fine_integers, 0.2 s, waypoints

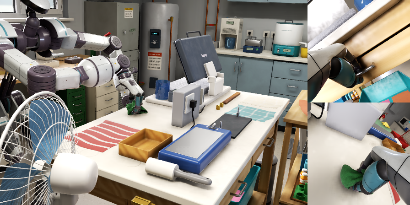R 754 80 902, 0 0 -100, 92 -40 0, 9, tips 20 33 155, 30 63 155, 6 62 155. L 665 523 719, 75 -1 -66, -66 2 -75, 3, tips 21 -48 153, 30 -72 155, 6 -72 155. Base. Camera 1574 -1301 1417, -44 85 -28, 88 47 4
75433,7961,90175,26236,17272,0,912,2042,3304,15528,2989,6345,15518,565,6165,15483,66453,52308,71865,-17001,17445,-7754,347,2128,-4841,15348,3005,-7232,15471,576,-7224,15481,0,0,0

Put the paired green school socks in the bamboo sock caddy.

75675,7740,90824,26112,17155,48,0,2195,5371,15022,2939,5454,15171,614,5725,15238,63560,52441,71854,-17013,17451,-7741,0,2380,-6638,14591,2906,-5734,14974,625,-6377,15137,12,1,-3
